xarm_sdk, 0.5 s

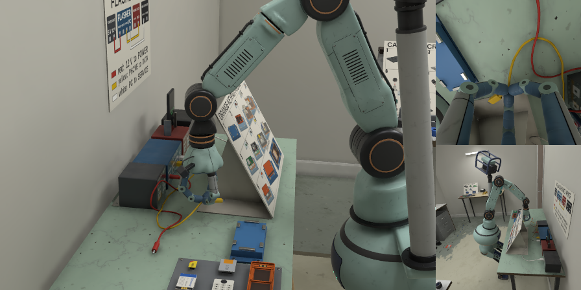R 363 60 857, -4 0 -100, 64 -77 -3, 0, tips 0 -8 133, 7 5 132, -6 5 133. Base. Camera 179 1260 1472, 12 -93 -36, -99 -14 2
arm.set_servo_cartesian([363.2, 59.9, 857.2, -178.5, 2.0, 39.6])
arm.set_gripper_position(2)
arm.move_thumb(0.0, -8.1, 132.5)
arm.move_index(7.3, 4.6, 132.0)
arm.move_middle(-6.3, 4.5, 132.7)
base.move(0.0, 0.0, 0.0)

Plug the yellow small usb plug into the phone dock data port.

arm.set_servo_cartesian([393.5, 10.2, 870.6, -178.4, 0.0, 77.7])
arm.set_gripper_position(54)
arm.move_thumb(0.0, 7.9, 119.5)
arm.move_index(-11.6, -6.4, 113.0)
arm.move_middle(14.8, -8.5, 111.6)
